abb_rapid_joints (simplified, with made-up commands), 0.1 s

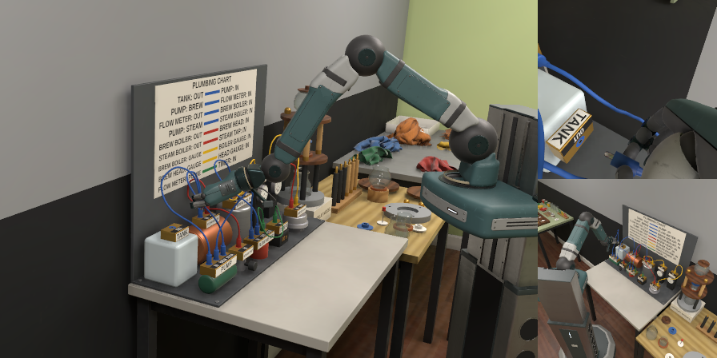R joints 18 50 102 -38 -78, 701 -245 237, 46 -77 -44, 83 55 -10, 1, tips 17 35 106, 19 57 107, 7 46 62. Torso joints 779. Base. Camera 965 1376 777, -26 -93 -27, -97 25 6
MoveAbsJ [18.4,50.1,102.2,-37.9,-78.3], v10, fine, tool0;
g_MoveTo 1.4;
Set_thumb [17.2,34.9,105.7];
Set_index [19.0,56.9,107.1];
Set_middle [6.7,45.7,62.4];
Set_torso [778.8];
Set_base [0.0,0.0,0.0];

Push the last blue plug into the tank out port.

MoveAbsJ [17.9,55.3,93.8,-34.7,-78.3], v400, fine, tool0;
g_MoveTo 0.0;
Set_thumb [21.0,53.6,95.6];
Set_index [22.5,38.9,94.2];
